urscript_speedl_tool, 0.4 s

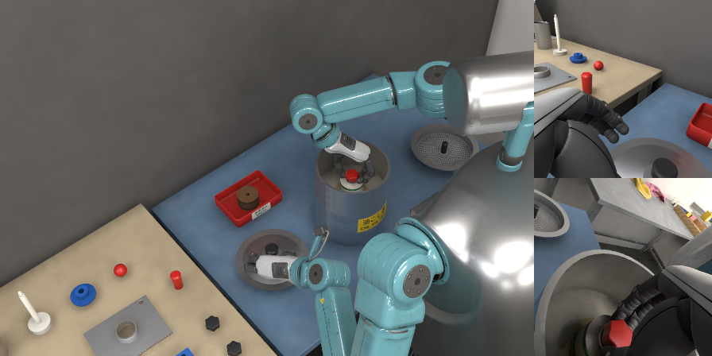R 133 1111 1002, 0 100 1, 97 0 -23, 24, tips 15 27 124, 22 66 125, 4 65 125. L -63 1191 829, -7 71 70, 100 0 10, 65, tips 15 -7 124, 21 -86 125, 4 -86 125. Base. Camera 1283, -5 74 67, 100 6 0

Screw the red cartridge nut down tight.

speedl(in_tool([0.000, 0.000, 0.003, -0.02, 0.01, 1.59]), a=5) # right
rq_move(231) # right
set_thumb([0.001, 0.006, -0.001]) # right
set_index([0.000, 0.000, 0.000]) # right
set_middle([0.000, 0.000, 0.000]) # right
speedl(in_tool([0.000, 0.000, 0.000, 0.00, 0.00, 0.00]), a=5) # left
rq_move(84) # left
set_thumb([0.000, 0.000, 0.000]) # left
set_index([0.000, 0.000, 0.000]) # left
set_middle([0.000, 0.000, 0.000]) # left
set_base([0.000, 0.000, 0.000])
